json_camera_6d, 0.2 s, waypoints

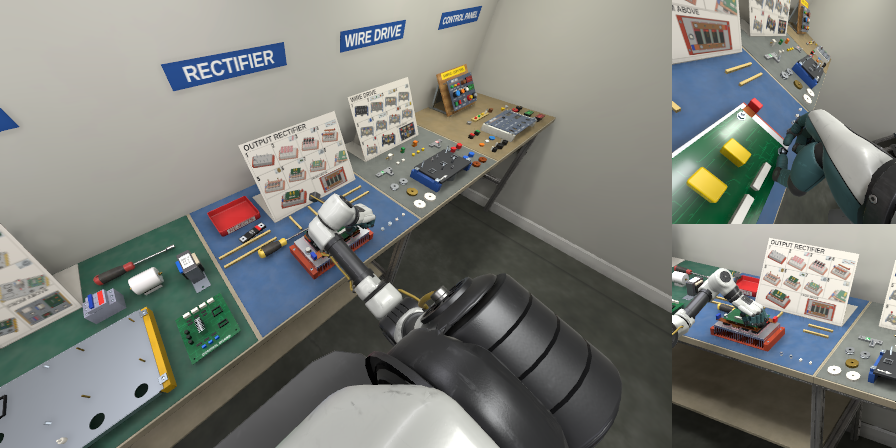R 70 16 816, 6 62 79, 64 -62 44, 6, tips 17 32 106, 18 62 108, 7 44 74, -10 40 66, -21 39 59. Base. Head -39 48. Camera 698, 0 -67 -75
{"arm": {"position": [0.070, 0.016, 0.816], "rotation": [-0.763, -0.481, 0.432, 0.644, -0.624, 0.444], "gripper": 0.006, "thumb": [0.017, 0.032, 0.106], "index": [0.018, 0.062, 0.108], "middle": [0.007, 0.044, 0.074], "ring": [-0.010, 0.040, 0.066], "little": [-0.021, 0.039, 0.059]}, "base": [0.000, 0.000, 0.000], "head": [-0.685, 0.838]}

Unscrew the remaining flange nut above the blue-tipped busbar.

{"arm": {"position": [0.070, 0.016, 0.816], "rotation": [-0.763, -0.480, 0.432, 0.644, -0.624, 0.443], "gripper": 0.000, "thumb": [0.017, 0.037, 0.106], "index": [0.018, 0.057, 0.108], "middle": [0.007, 0.044, 0.074], "ring": [-0.010, 0.040, 0.066], "little": [-0.021, 0.039, 0.059]}, "base": [0.000, 0.000, 0.000], "head": [-0.685, 0.838]}
